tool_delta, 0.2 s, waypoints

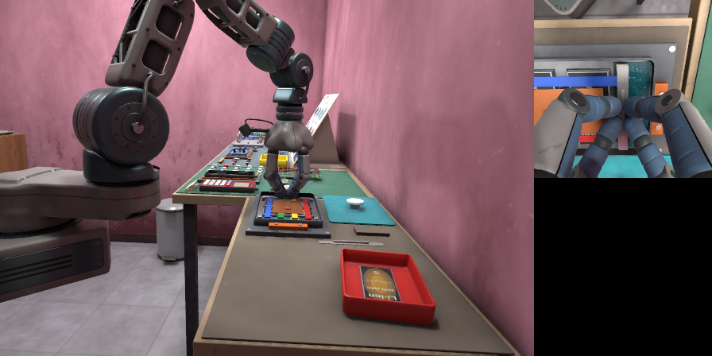R 50 203 798, 0 100 0, 75 0 66, 11, tips 0 -15 157, 14 0 157, 0 14 157, -15 0 156. Base. Camera 240, 1 21 98, 100 -3 0

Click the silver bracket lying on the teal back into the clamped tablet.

R500500500500500500512t500495501i506500501m500506501r494500501 B500500500
